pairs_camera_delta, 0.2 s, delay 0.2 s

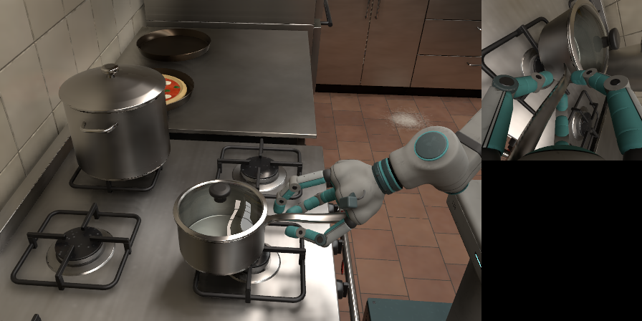R 94 106 897, -82 40 41, -19 -86 47, 35, tips 0 -26 179, 24 14 179, -24 14 179. Camera 1604, 0 -82 -57

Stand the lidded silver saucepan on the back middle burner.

position x=-10 y=+4 z=+4 rotation rx=-0.1 ry=-0.2 rz=-0.1 grip=-15 thumb thumb_x=+0 thumb_y=+7 thumb_z=-3 index index_x=-9 index_y=-5 index_z=-4 middle middle_x=+9 middle_y=-5 middle_z=-4
